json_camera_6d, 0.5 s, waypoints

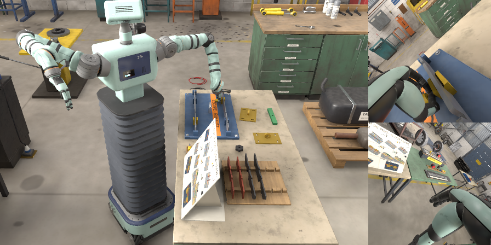R -502 -88 1385, 0 82 57, 58 46 -67, 81, tips 13 -10 103, 18 89 104, 3 90 105. L 236 -144 2200, 11 82 56, -2 57 -82, 0, tips 15 -31 90, 16 -46 91, 5 -38 52. Base. Camera 1151, 0 -82 -57
{"right": {"position": [-0.502, -0.088, 1.385], "rotation": [0.815, -0.326, 0.480, 0.580, 0.464, -0.669], "gripper": 0.081, "thumb": [0.013, -0.010, 0.103], "index": [0.018, 0.089, 0.104], "middle": [0.003, 0.090, 0.105]}, "left": {"position": [0.236, -0.144, 2.200], "rotation": [0.994, -0.075, -0.076, -0.021, 0.567, -0.824], "gripper": 0.000, "thumb": [0.015, -0.031, 0.090], "index": [0.016, -0.046, 0.091], "middle": [0.005, -0.038, 0.052]}, "base": [0.000, 0.000, 0.000]}

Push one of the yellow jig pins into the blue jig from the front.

{"right": {"position": [-0.503, -0.088, 1.385], "rotation": [0.815, -0.327, 0.479, 0.580, 0.465, -0.668], "gripper": 0.081, "thumb": [0.013, -0.010, 0.103], "index": [0.018, 0.089, 0.104], "middle": [0.003, 0.090, 0.105]}, "left": {"position": [0.239, -0.144, 2.199], "rotation": [0.996, -0.056, -0.062, -0.020, 0.562, -0.827], "gripper": 0.000, "thumb": [0.015, -0.033, 0.089], "index": [0.016, -0.043, 0.090], "middle": [0.005, -0.038, 0.052]}, "base": [0.000, 0.000, 0.000]}
